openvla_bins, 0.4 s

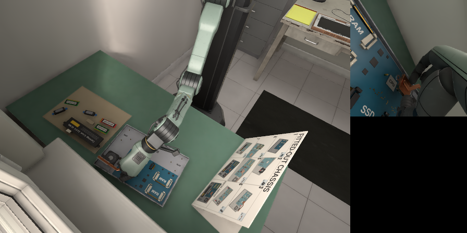R -193 205 811, -49 26 83, -52 68 -52, 15, tips 22 33 129, 24 79 131, 8 54 75, -14 52 68. Base. Camera 836, 7 -56 -82

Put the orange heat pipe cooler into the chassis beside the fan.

130 139 133 130 122 119 0 128 128 128 128 128 128 128 128 128 128 128 128 128 128 128
